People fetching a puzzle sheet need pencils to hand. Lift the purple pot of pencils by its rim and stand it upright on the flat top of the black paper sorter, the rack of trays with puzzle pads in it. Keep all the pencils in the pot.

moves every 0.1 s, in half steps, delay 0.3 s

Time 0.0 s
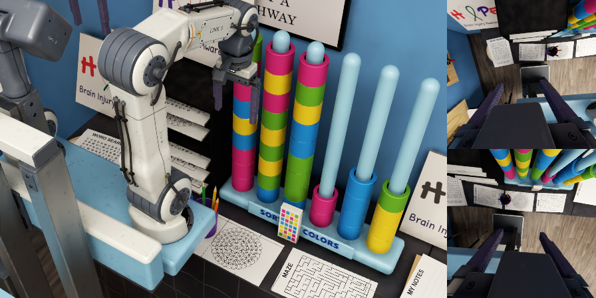C544 R507709493500600500586500449080e464630435 L417690553500600500586500449080e388630485

hold
R498510502
R496524506500502500493
R489552511500506500500
R484582521500508500493
R478610528500512500500
R473626534500516500494
R471636536500518500500
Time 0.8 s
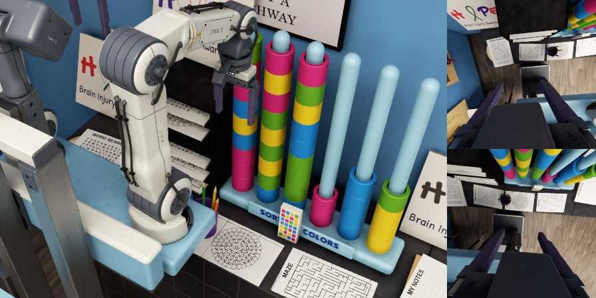C544 R506712493500600500586500448073e465630435 L417690553500600500586500449080e388630486

R469638536502520500493
R469640537502522500500
R469640537502522500493
R469640537502524500500
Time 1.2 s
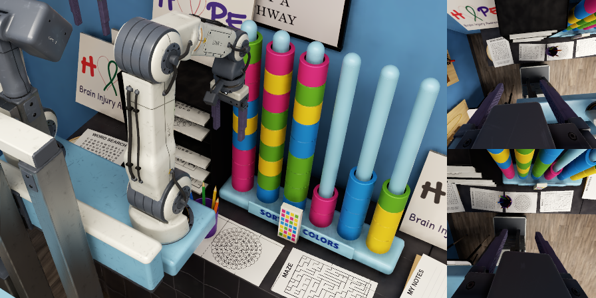C544 R503730498500600499581500442061e470630444 L417690553500600500586500449080e388630486

R469642537502524500494
R469642536502524500500
R471642536500522500493
R473642534500520500500
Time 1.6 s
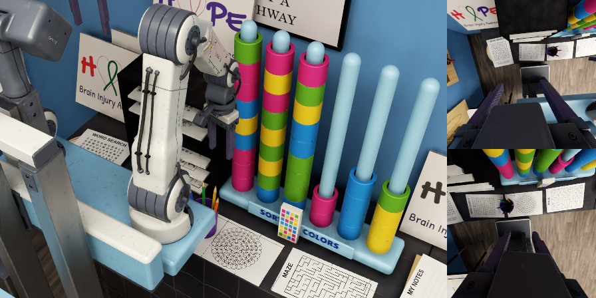C544 R498752504500600500574500433047e478633461 L417690553500600500586500449080e388630485

R475644530502520500500
R478640526502518500500
R482634521502516500500
R487620515
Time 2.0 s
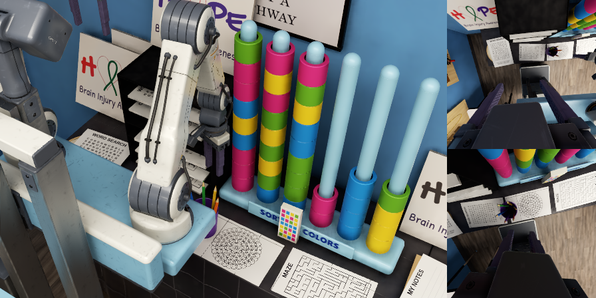C544 R493775510500600499565499424034e483644483 L417690553500600500586500449080e388630485

R491602509
R496580504
R498558504
R500536502
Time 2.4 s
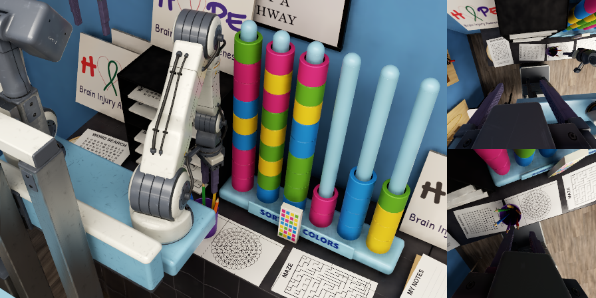C544 R490796514500600500558500418034e486660501 L417690553500600500586500449080e388630485

hold
R500508500500502500500
hold
hold
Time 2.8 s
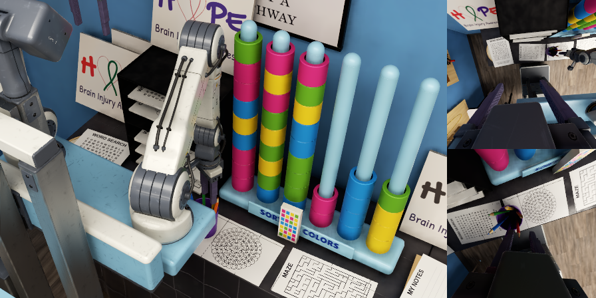C544 R490807514500600500558500418034e488671508 L417690553500600500586500449080e388630486

hold
R500510500
R500524500
R502548500
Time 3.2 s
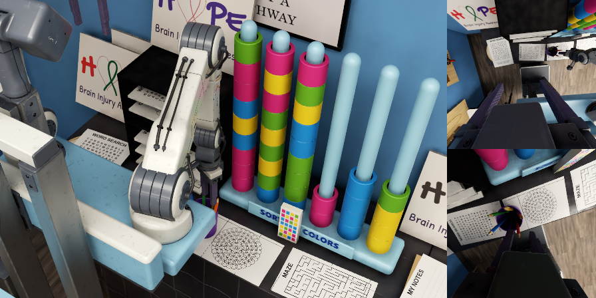C544 R490808515500600500557500418034e488672508 L417690553500600500586500449080e388630486

R502570500
R502586500
R502592500502498500500
R500588500
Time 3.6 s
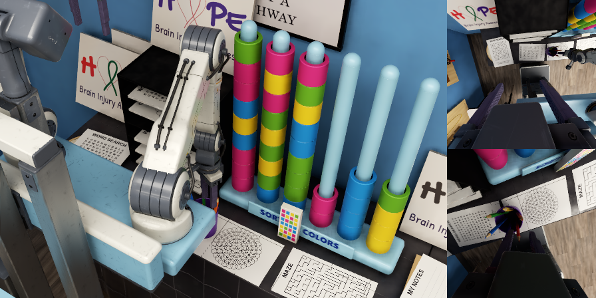C544 R490813515500600500557500418034e488674510 L417690553500600500586500449080e388630486

R500578498
R500566500
R500554500
R500540500
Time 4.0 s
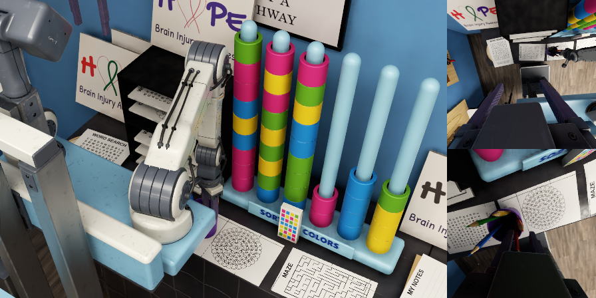C544 R490827515500600500557500418034e490688515 L417690553500600500586500449080e388630486

R500526500
R500514500
R500506500
hold
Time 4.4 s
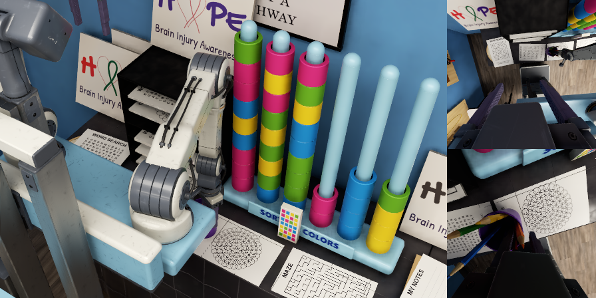C544 R490835515500600500557500418034e491698517 L417690553500600500586500449080e388630486

hold
hold
R500500500500500500466
hold
hold
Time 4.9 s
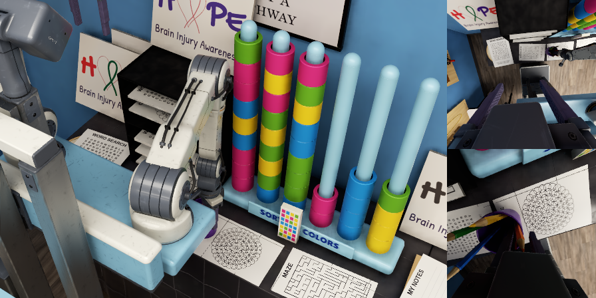C544 R490837515500600501558500418034e491699517 L417690553500600500586500449080e388630486

hold
R500496496
R500482496
R498456498
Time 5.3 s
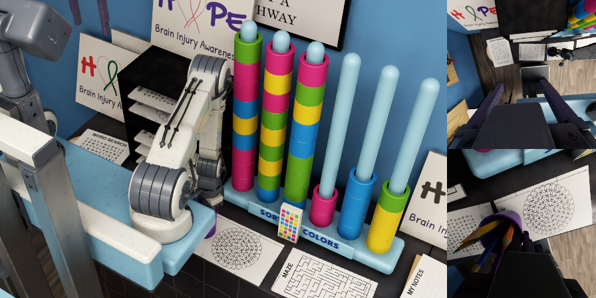C544 R490836515499600501558502418006e491699517 L417690553500600500586500449080e388630486

R496424504
R491394507
R487372511
R481360516
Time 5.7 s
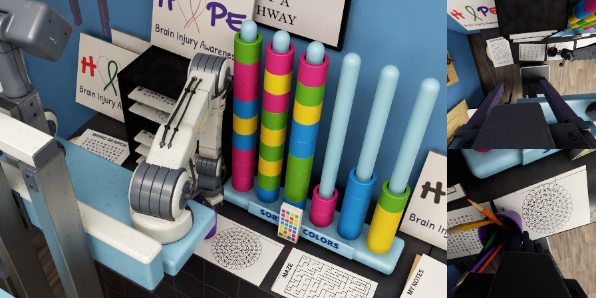C544 R490834514500600500558500418005e491697517 L417690553500600500586500449080e388630486

R476354520
R474354522
R472354524
R472354524
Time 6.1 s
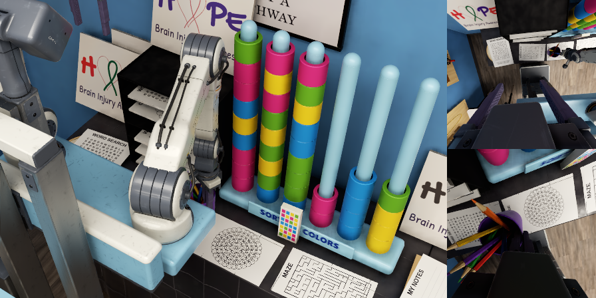C544 R488816516500600500558500418005e487679512 L417690553500600500586500449080e388630486

R470354524
R472354524
R472354524
R472354526
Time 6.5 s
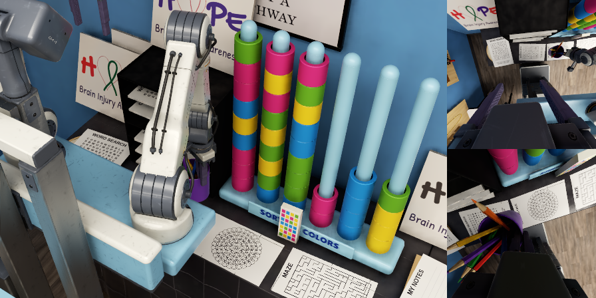C544 R484793520500600500558500418005e480659501 L417690553500600500586500449080e388630486

R472354526
R473354530
R475356538502500502500
R480362552504502502500
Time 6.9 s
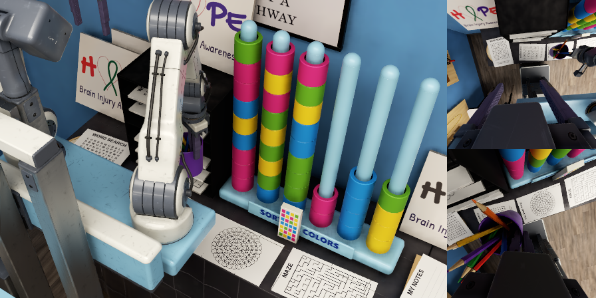C544 R480770524500600500558500418005e474644485 L417690553500600500586500449080e388630486

R486372571
R494388592504500502500
R504410613504500504500
R515436628506500504500
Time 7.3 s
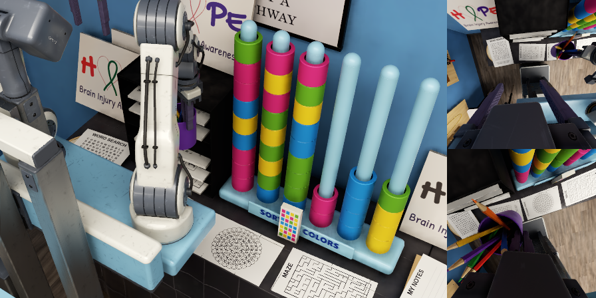C544 R476748529500600501557501418005e471637473 L417690553500600500586500449080e388630486

R526460639
R530480641506500502500
R533496637
R530510625
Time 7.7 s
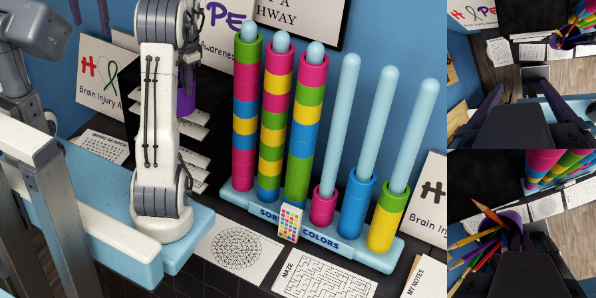C544 R476732545498600502557503418005e471639477 L417690553500600500586500449080e388630486

R527524609
R521534586
R515544561
R509544539
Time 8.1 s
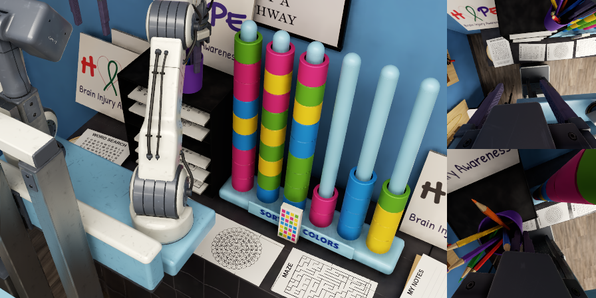C544 R481730567497600503557505418005e474650493 L417690553500600500586500449080e388630485

R506538521
R503526510
hold
hold
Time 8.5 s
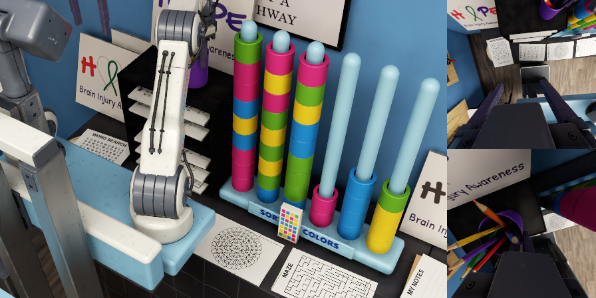C544 R483737578497600504557505418005e476661504 L417690553500600500586500449080e388630485

hold
hold
R498500500
R500502500
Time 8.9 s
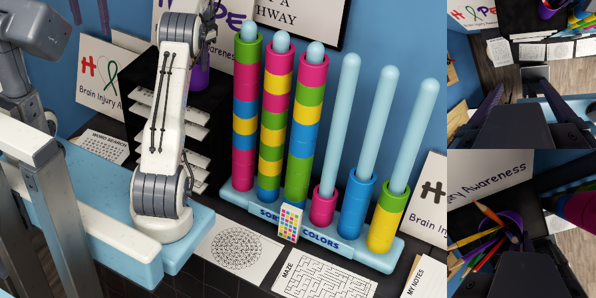C544 R484740579497600504557505418005e476663505 L417690553500600500586500449080e388630486

R500506500
R500510500
R500510500
R500510500502500502500
R500510500
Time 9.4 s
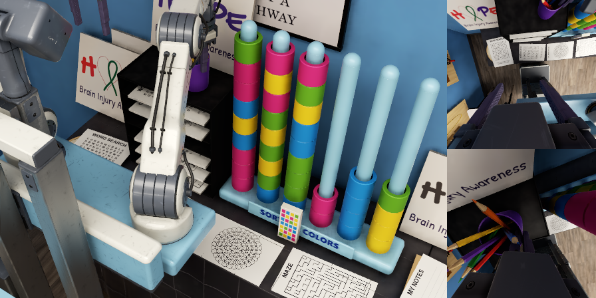C544 R484741579497600504557505418005e476663505 L417690553500600500586500449080e388630486

R500498500500500500500
hold
hold
hold
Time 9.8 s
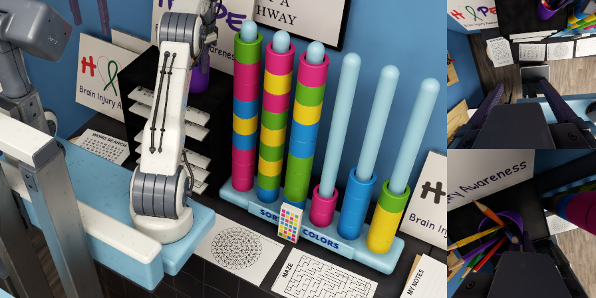C544 R484742580496600505557507418005e477663505 L417690553500600500586500449080e388630486

hold
hold
R500498500500500500515
hold
hold
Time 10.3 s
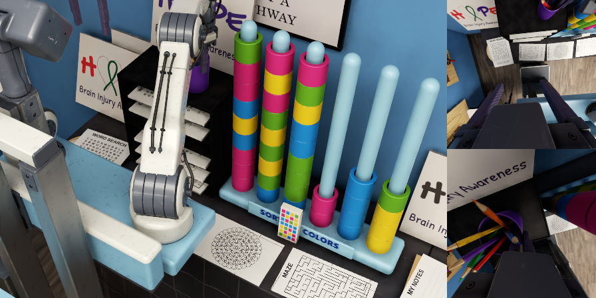C544 R484742580497600505557506418005e477663505 L417690553500600500586500449080e388630486

hold
R500496498
R500486498
R500466498
